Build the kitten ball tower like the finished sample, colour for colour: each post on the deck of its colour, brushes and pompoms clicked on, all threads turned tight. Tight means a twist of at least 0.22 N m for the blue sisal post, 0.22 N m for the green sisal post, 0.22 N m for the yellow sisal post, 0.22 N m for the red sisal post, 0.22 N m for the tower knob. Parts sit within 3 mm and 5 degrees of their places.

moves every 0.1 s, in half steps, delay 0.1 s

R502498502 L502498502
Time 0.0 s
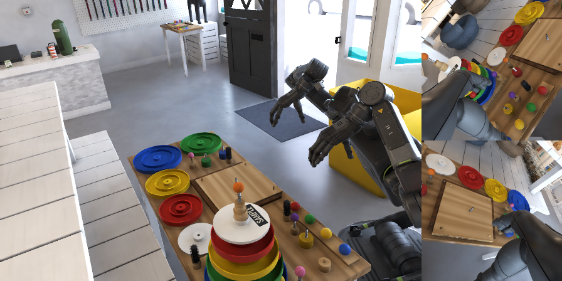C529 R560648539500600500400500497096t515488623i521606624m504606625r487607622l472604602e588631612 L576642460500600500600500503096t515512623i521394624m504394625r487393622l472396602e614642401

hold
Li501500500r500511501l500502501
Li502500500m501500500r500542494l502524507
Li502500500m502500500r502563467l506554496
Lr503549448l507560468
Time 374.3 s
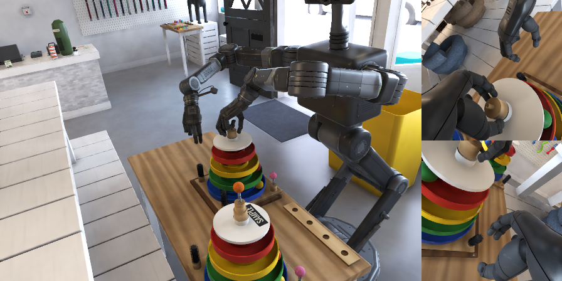C529 R468663553500600500502500400049t515515624i523579625m506579625r490541566l479539560e510601638 L503645525500600500596500528039t514480624i524427625m506426625r490460566l479461560e552575459

Re500498500 L504498499498382500500e452576584
L506500497500386498500
L504500497500394498500
L504498499500418498500
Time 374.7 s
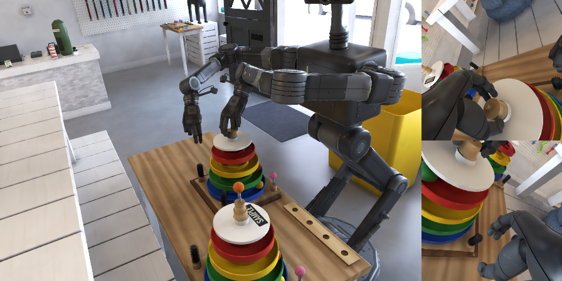C529 R468663553500600500502500400049t515515624i523579625m506579625r490541566l479539560e510601638 L502645525500600501548499588039t514480624i524427625m506426625r490460566l479461560e545587475

L506498501498446500500
L506498499500472500500
hold
hold
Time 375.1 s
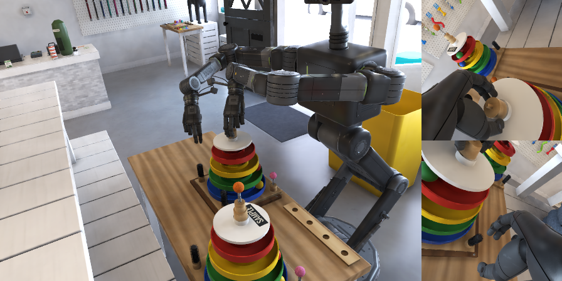C529 R468663554500600500502500400049t515515624i523579625m506579625r490541566l479539560e510601638 L503645526500600500524500597039t514480624i524427625m506426625r490460566l479461560e544590480

L502498500
hold
L502498500500502500500t501496500i500505500m500505500
L502498500500504500500
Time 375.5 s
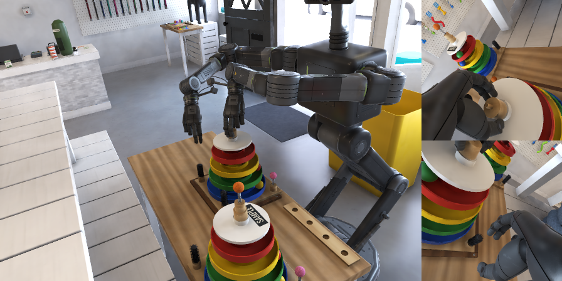C529 R468663554500600500502500400049t515515624i523579625m506579625r490541566l479539560e510601638 L503645526501600500524500597037t515479624i524428625m506428625r490460566l479461560e544590480

L502498498500504500500t500496500i500505500m500505500
L504498499500504500500t500497500i500505500m501500500
L504498499500514500500t500501500i500505500m500499500
L504498499500532500500t500497499i499502499m500503499
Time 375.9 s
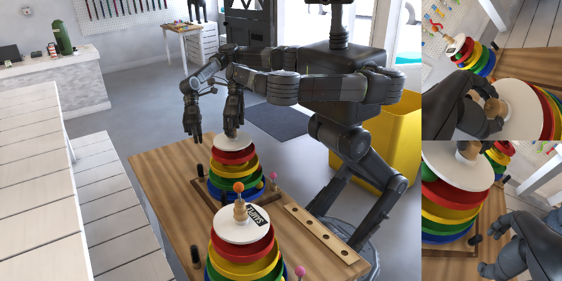C529 R468663553500600500502500400049t515515624i523579625m506579625r490541566l479539560e510601638 L503645526501600500529500596031t515477624i524432626m507430625r490460566l479461560e544589479

L502498500500558502500t501490498i499505498m499506498r500500498l500500498e509480462
L502498500500586502500t501489498m500506498r500500497
L504498499500606500500t500488498i499505499m500506499r500500497l501500497e520492421
L504498497500616500500i499505499m500506498r500500497e527512404
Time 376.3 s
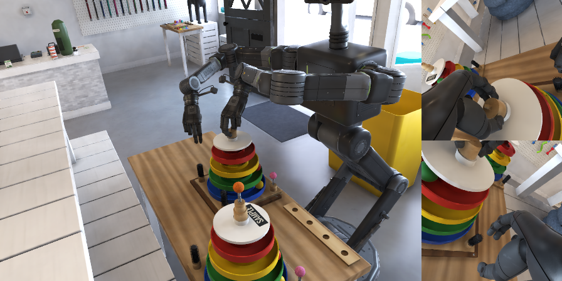C529 R468663554500600500502500400049t515515624i523579625m506579625r490541566l479539560e510601638 L503645526500600500575500566027t516475624i524434625m506432625r490460563l479461557e546586468

L502498498502620500500t499487497i499506499r500500497l501500498
L502498498502622500500t499485496i499507498m500507497r500500497l500500498
L502498498500616500500t499483495i499508498m500508497r500500497l500500498
L501498496500608502500t499482495r500499497l500500498e538516432
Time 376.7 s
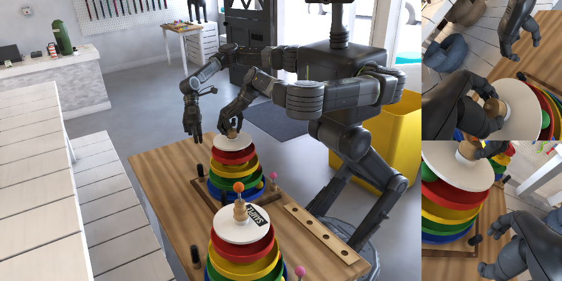C529 R468663553500600500502500400049t515515624i523579625m506579625r490541566l479539560e510601638 L503645526501600499599499488027t516475624i524434625m506433625r490460560l479460555e554590448

L501496496502600500500r500499497l500499498
L499496496502594500500l500499498
L499498496502588500500
L499496496502584500500r500499499l500499499
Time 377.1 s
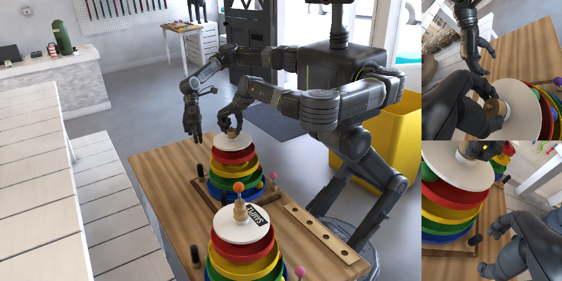C529 R468663554500600500502500400049t515515624i523579625m506579625r490541566l479539560e510601638 L503645526500600499570499429026t516475624i524434625m506432625r490459557l478459552e559594440

L497496496502586500500
L498498498502586500500e482536524
L498498498502590500500t497483495r499499499l500499499
L498496498500600498500
